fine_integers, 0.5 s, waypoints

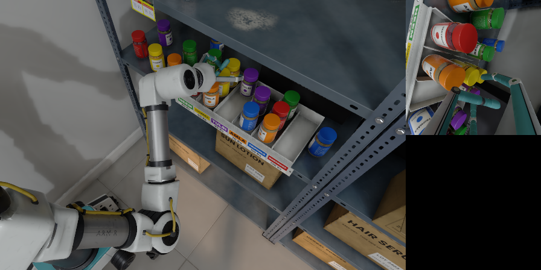R 725 -164 908, 80 8 -60, 60 -19 78, 82, tips 0 54 154, 25 14 199, -52 30 199. Base. Camera 182 -520 1573, 40 33 -85, 63 -77 0
72494,-16408,90850,18400,15752,9997,8158,0,5362,15399,2454,1400,19934,-5167,2989,19920,0,0,0

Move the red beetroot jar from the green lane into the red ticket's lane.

65011,-7585,90820,14949,21393,11403,8212,0,5367,15389,2478,1442,19910,-5167,3007,19895,4,2,-2
